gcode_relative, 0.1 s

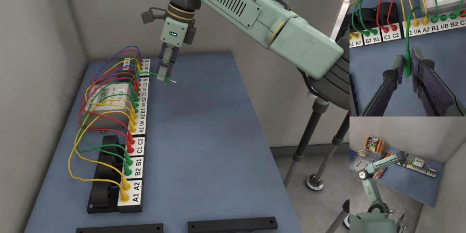R 733 -192 235, 35 -4 -93, -52 -84 -16, 12. Base. Camera 924 365 617, -27 -69 -68, -91 41 -6

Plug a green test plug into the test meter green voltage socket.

G91 G1 X21.6 Y-11.8 Z15.3 A-1.5 B-3.1 C2.1 S0.0
